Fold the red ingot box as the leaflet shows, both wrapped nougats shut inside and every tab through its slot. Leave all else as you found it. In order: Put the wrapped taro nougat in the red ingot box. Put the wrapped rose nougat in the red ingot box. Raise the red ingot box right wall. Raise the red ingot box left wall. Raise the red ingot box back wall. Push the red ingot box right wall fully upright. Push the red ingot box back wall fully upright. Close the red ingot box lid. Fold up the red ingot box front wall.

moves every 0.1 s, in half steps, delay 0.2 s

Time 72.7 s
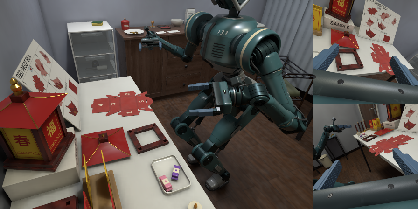C534 R487593541501506400400509500110e554624602 L524589394402518512507477597110e635624407

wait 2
L495500504502502499500
L489498511502504499500
L481496518504506499500e480502488
L476494527504508499500e473504485
L472494533506512498500e468502480
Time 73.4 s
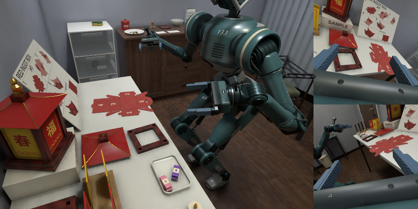C534 R487593541501506400400509500110e554624602 L522589395403518514509476597110e634623406

L468494539507514495500e462500474
L465492546507514495500e457498472
L462490552504516494500e451494468
L462490556503518490500e447488465
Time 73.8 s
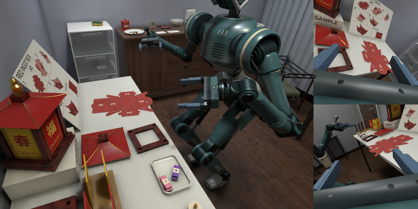C534 R487594541501506400400509500110e554624602 L515588405405520524518470594110e624624401

L461492559502516488500e444482462
L463496560501516487500
L467498558500514485500
L470500555497512482500e441466459
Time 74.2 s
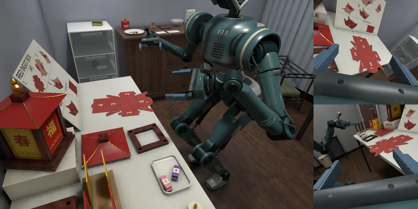C534 R487593541501506400400509500110e554624602 L508586416410526535526468591110e615621395

L475502551493510481500e444456457
L478506543490506480500e450450460
L482512535489502478500e451446463
L485514523487498477500e456444466
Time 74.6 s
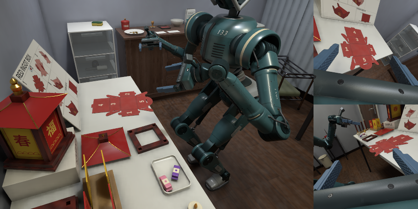C534 R487593541501506400400509500110e554624602 L502587427418539541529467590110e602614386

L487516511485496478500e461442468
L489516500484492481500e469438469
L492516490484486481500e474438474
L494514481483482483500e479440478
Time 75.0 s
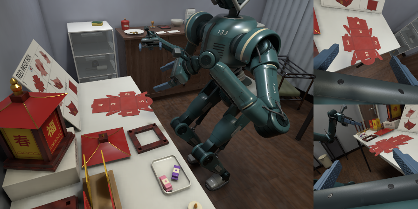C534 R487594541501506400400509500110e554624602 L499590431425556534522473594110e593602379

L495514472483482485500e486440480
L499512466484480487500e493442481
L502508461485478489500e498446484
L502504461487478490500e497454488
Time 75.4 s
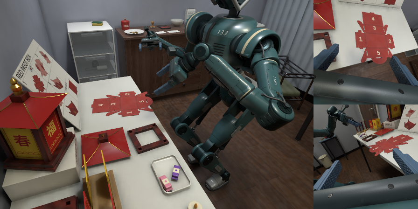C534 R487594541501506400400509500110e554624602 L497593427429568516506483598110e588589374

L501502459489480494500e503456490
L503500460490480496500e505462491
L505500464490482496500e502470495
L505498470492484497500e499474498
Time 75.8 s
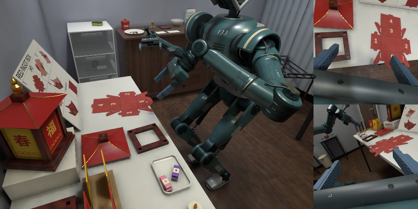C534 R486593541501506400400509500110e554624602 L498594418432573498490493599110e587578371

L505498474495488498500e502478499
L503498480496490500500e502486499
L501498487e504490499
L502500495499498498500
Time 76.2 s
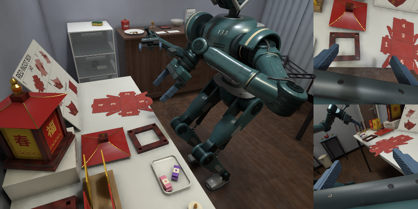C534 R487593541501506400400509500110e554624602 L498594411434574487479499598110e588572370

hold
hold
hold
B499503503
B496509510
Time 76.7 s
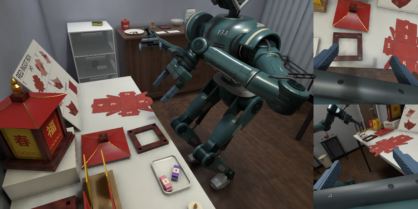C534 R487593541501506400400509500110e554624602 L499594410435575485477500597110e588571370

B492517518
L501500497 B489524525
B488528529
B488528529
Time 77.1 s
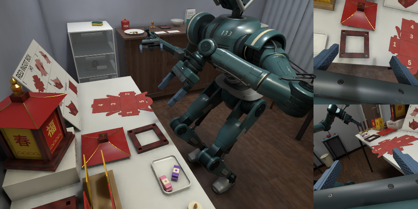C534 R489594534505506400400509496110e554624598 L506594403436575482473500596110e595571368

B489524525
B492517518
B496508509
hold
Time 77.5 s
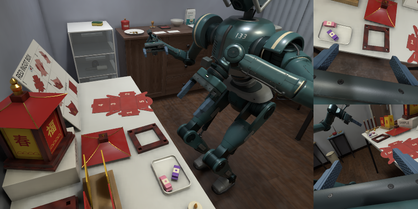C534 R497593517513506401401509488110e556624586 L524594388437575477466500594110e616571360

hold
hold
hold
R492504497504506499460 L497504493500494500460
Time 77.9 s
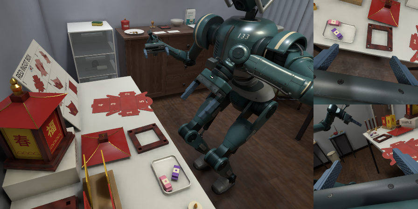C534 R497593516514506401401509487110e556624584 L526594387438575477465500594110e620571359

R482508492509514496460 L494508485500488500460
R473512487515522494460 L489512478500482500460
R468514485519526493460 L487514473500478500460
R466516485519528493460 L486518471502476499464
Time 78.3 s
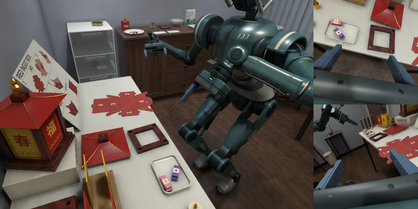C534 R494595514505513401401512497089e557623585 L524595384440575472457500590090e618572359

R464518486519530493460 L487518467502474499500
R464518486520530492460 L487518467500472500500
R464516486520530492464 L487520467500472500500
R464516486520530492500 L485520467500472500500
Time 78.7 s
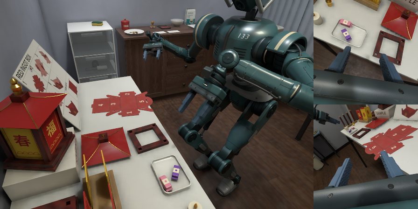C534 R487598511487525404403517517058e557620588 L522599378446575463443499582058e614573360

R465516488519528493500 L485518467502472499500
R465516488519528493500 L487518468502474499500
R467518487520530490500 L487518468500474500500
R467516487520530490500 L487518468500472500500
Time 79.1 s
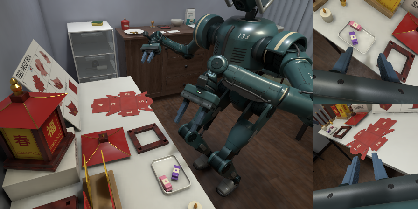C534 R478603508467542415412518543026e552613594 L518603370456576452425499567054e607576361

R466516490519530493500 L486518469500472500500
R468516489519530493500 L486518469500474500500
R468516489519530493500 L487518468500474500500
R468516489519528493500 L487518468500472500500
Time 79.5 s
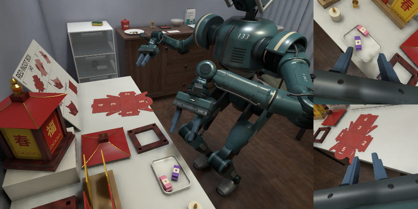C534 R471606506454556431425516564026e542605597 L515607363467576444413500550054e600578363

R470516488518528491500 L488518470502474499500
R470516490520528490500 L490516474502478499500
R471514492519528493500e434472470 L491512478500480500500
R472514494519528493500e443506454 L493508483500486500500
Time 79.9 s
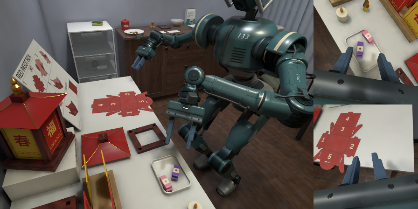C534 R464610504445568451441509580026e527594595 L512611357479577439405500532054e594579366

R476514492516526492500 L494506490500490500500
R480508493513520495500
R487506494509512496500
R494504496504506499500
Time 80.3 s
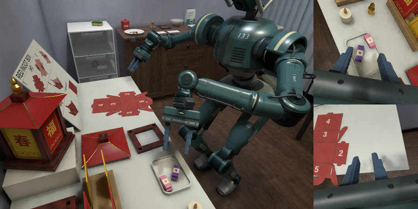C534 R459612503441576471458501591026e517597585 L511613354484577438403500524054e591579367

hold
R502500499500500500500
hold
L501502497500500500477
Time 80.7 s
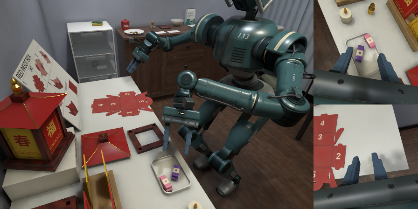C534 R458613503441577474460500592026e515599582 L511613355484577438403500524054e591579367

L503516492
L505534485
L506548478500502500500
L508554476
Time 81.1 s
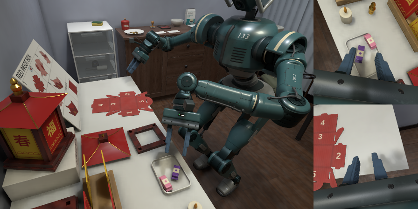C534 R458613502441577474460500592026e515598582 L512616353484577438403500524032e592581367

L506548483
L503538490
L500530496
L501526497
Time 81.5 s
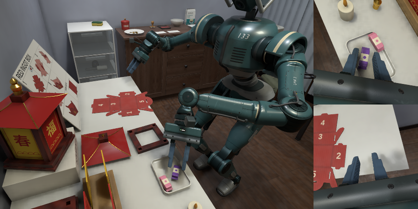C534 R458613502441577474460500592026e515598582 L513626349484577438403500525031e595585367

L500516500
hold
hold
L501500502500500500486
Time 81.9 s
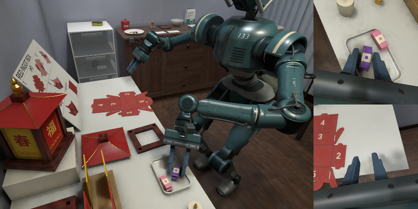C534 R458613502441577474460500592026e515598582 L513630349484577438403500525031e595586367

hold
L500500500
hold
L500496500
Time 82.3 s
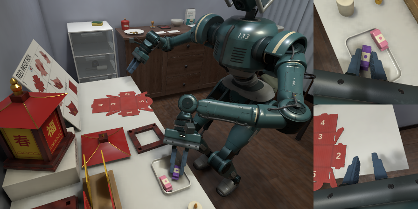C534 R458613502441577474460500592026e515598582 L513630349484577438403500525020e595586367

L500480500500500500497
L497460503500502500500e500478494
L485454527500510500500e490476497
L473462556500518500500
L459478581500528500500
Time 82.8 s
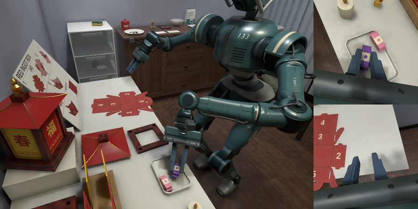C534 R458613502441577474460500592026e515599582 L512624350483577438404500527019e594583367

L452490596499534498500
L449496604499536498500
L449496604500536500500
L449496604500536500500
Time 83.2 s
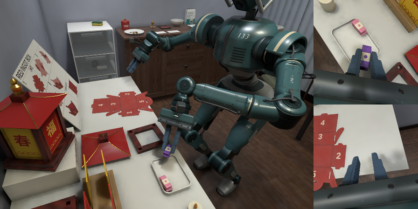C534 R458613502441577474460500592026e515598582 L504620368470577443412500547019e587583370

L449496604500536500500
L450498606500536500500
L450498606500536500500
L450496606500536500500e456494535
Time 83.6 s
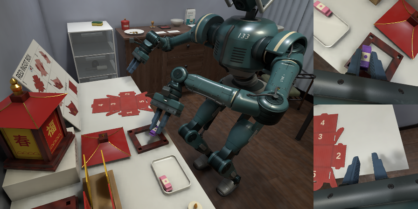C534 R458613502441577474460500592026e515598582 L493619391456577453428500569019e578583377

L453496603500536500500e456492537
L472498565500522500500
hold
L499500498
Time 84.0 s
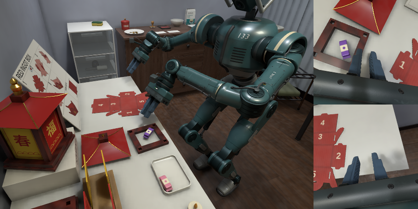C534 R458613502441577474460500592026e515598582 L483619413445577466448501585016e570582384

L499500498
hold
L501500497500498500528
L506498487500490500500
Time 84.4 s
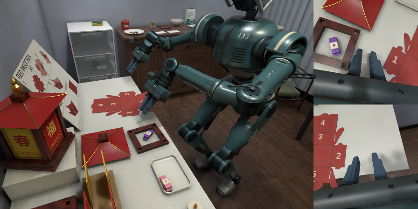C534 R458613502441577474460500592026e515598582 L483619414445577466448500586016e570582384

L510498477500482500500
L516496466500474500500
L521496460501468502500
L522496457501466502500
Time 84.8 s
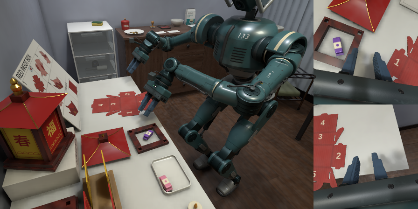C534 R458613502441577474460500592026e515598582 L484618411448577463443501582038e570582384

L522496457500466500500e499484496
L521496460500468500500e496472495
L516496466500472500500e498470494
L514498475500480500500e497476497
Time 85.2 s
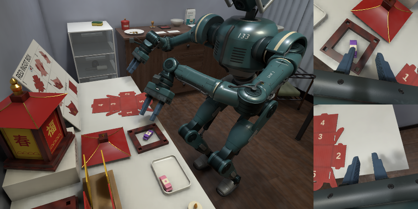C534 R458613502441577474460500592026e515598582 L488618402458576451424500565044e570581383

L509498484500488500500e500482496
L505500491500494500500
hold
hold
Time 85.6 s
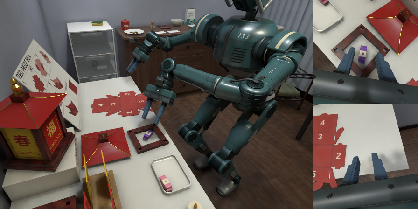C534 R458613502441577474460500592026e515599582 L491617396466576445415500552044e570576382

L494524491500500500487
L490546485
L490554485
L492548490
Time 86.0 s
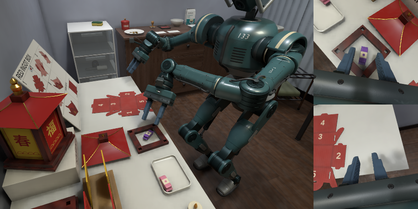C534 R458613502441576474460500592026e515599582 L491620395467576445414500552038e570578382

L496540495
L499532498
L499518498
hold
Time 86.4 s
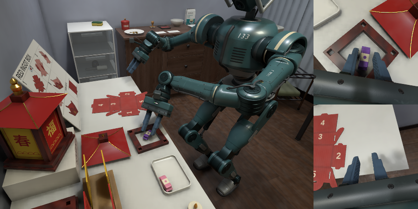C534 R458613502441577474460500592026e515599582 L489630393467576445414500552031e570582383

hold
L501500502502500499486
hold
hold
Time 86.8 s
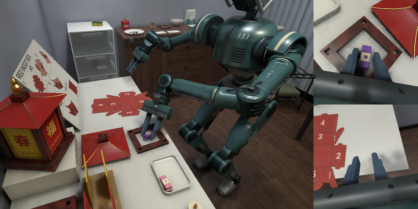C534 R458613502441577474460500592026e515599582 L489632393467577445414500552031e570583383

hold
L501500497500500500496
hold
L500496500
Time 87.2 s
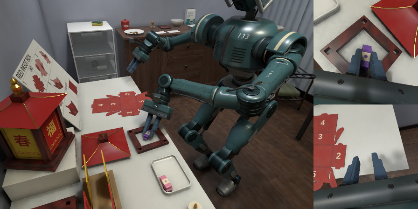C534 R458613502441577474460500592026e515599582 L489632393467577445414500552019e571583383

L501480502
L498462505498502501500
L490456519498510501500
L482460542500518500500
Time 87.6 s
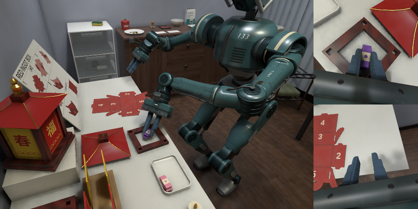C534 R458613502441577474460500592026e515599582 L489629393467577445415500552019e571582383

L473474562499526498500
L466488576499534498500
L464496583500536500500
L464494583500536500500
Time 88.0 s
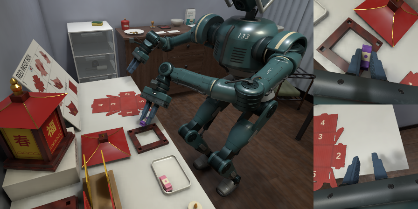C534 R458613502441577474460500592026e515599582 L484622406457577452426501567019e567578386

L464494583500536500500
L464494583500536500500
L464494583500536500500
L467494584500538500500
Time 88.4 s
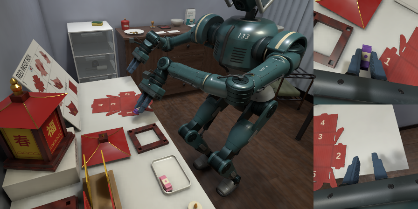C534 R458613502441577474460500592026e515599582 L476620424446577465447501585019e561577392

L467494584501538502500
L467494584501536502500
L467494584500536500500
L468492582500536500500
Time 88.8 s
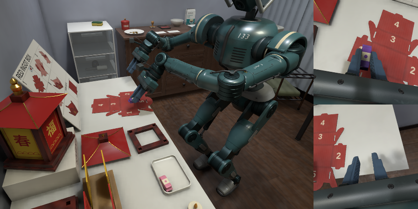C534 R458613502441577474460500592026e515599582 L469619442438576482472500596019e557577400

L471494578500534500500
L472496571500530500500
L479496556500524500500
L488496535500516500500
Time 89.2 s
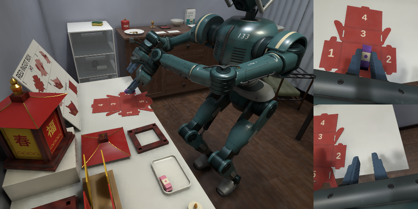C534 R458613502441577474460500592026e515599582 L464618458436577496494500600019e554576407

L494498517
hold
hold
hold
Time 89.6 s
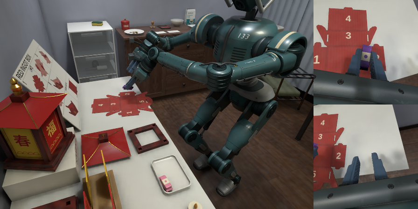C534 R458613502441577474460500592026e515599582 L461617464436577502504500600019e552576412

L499522496
L498544494
L498550494
L499544496
L499536498
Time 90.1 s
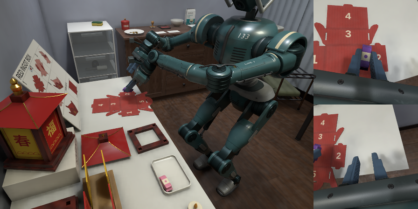C534 R458613502441577474460500592026e515599582 L461623464436577502504500600019e552580412

L500528500500500500510
L500516500500500500508
hold
hold
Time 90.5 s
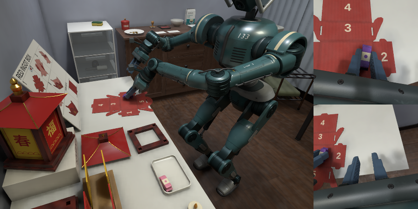C534 R458613502441577474460500592026e515599582 L461631463436577502504500600025e553583413

L500496500
L500478500
L500460496500498500527
L505456479500490500500e502470482
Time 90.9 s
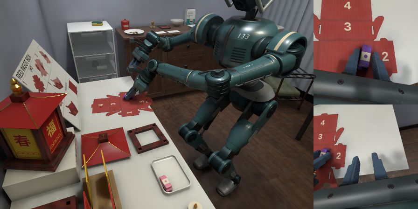C534 R458613502441577474460500592026e515599582 L461631463436577502504500600027e553583413

L512464459500480500500
L519478439500472500500
L523490428502466499500
L523494422500462500500
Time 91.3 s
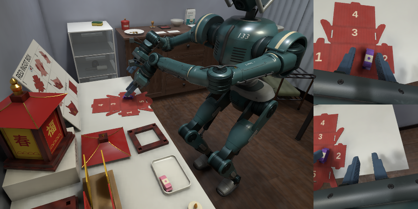C534 R458613502441576474460500592026e515598582 L462622459436577497496500600048e553578410

L526494423500462500500
L526494423500464500500
L526496423500464500500
L526496423500462500500
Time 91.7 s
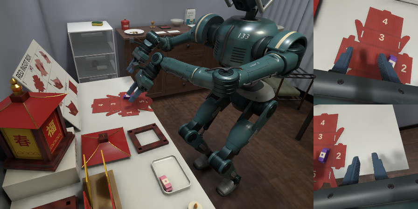C534 R458613502441577474460500592026e515598582 L468620441439577479467500594054e556577401

L526496425500462500500
L527496422500464500500
L527496422500464500500
L528496424500464500500
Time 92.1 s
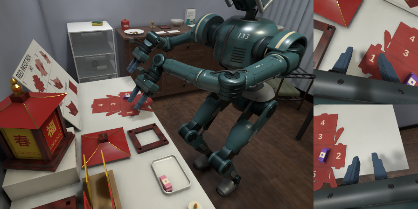C534 R458613502441577474460500592026e515598582 L473620424448577463442500581054e560577395

L527494427500464500500
L528494424500462500500
L528496424500462500500
L529496426500464500500
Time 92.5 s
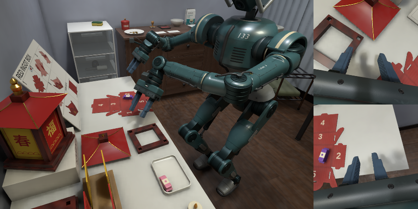C534 R458613502441577474460500592026e515598582 L479618407459577450422500563054e562576391

L529496426500464500500
L529496426500462500500
L530496428500462500500e506484489
L531494427500464500500e506476487
